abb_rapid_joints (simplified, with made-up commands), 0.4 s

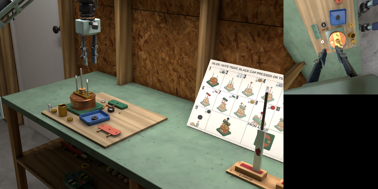R joints 19 50 49 78 -37 70 -57, 603 97 241, -1 1 -100, -100 1 1, 37. Torso joints 428. Base. Camera -304 -1131 650, 66 66 -36, 70 -71 0
MoveAbsJ [19.0,49.5,48.6,77.7,-36.8,69.6,-57.3], v10, fine, tool0;
g_MoveTo 37.0;
Set_torso [427.7];
Set_base [0.0,0.0,0.0];

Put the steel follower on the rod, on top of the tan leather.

MoveAbsJ [14.1,61.5,45.4,65.6,-41.8,68.6,-59.7], v300, fine, tool0;
Set_base [-0.1,0.1,0.0];
